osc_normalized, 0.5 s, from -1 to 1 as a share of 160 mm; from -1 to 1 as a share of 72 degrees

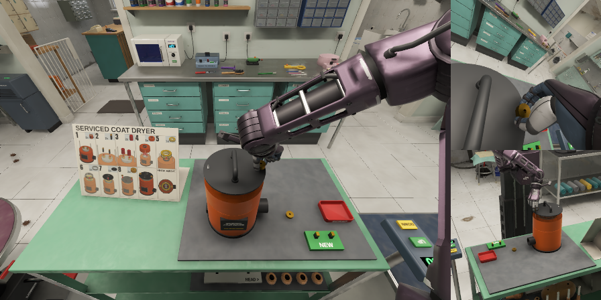R 483 -136 282, -1 0 -100, 78 -62 -1, 20, tips 14 22 104, 20 55 105, 5 55 105, -9 34 53, -18 33 48. Base. Camera 135 -8 653, 75 -6 -66, -8 -100 0

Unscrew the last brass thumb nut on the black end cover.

[0.000, -0.006, 0.002, 0.004, 0.002, 0.795, 0.89, -0.004, 0.028, -0.014, -0.006, -0.022, -0.004, -0.005, -0.021, -0.010, -0.001, -0.001, -0.016, 0.001, 0.002, -0.021, 0.000, 0.000, 0.000]
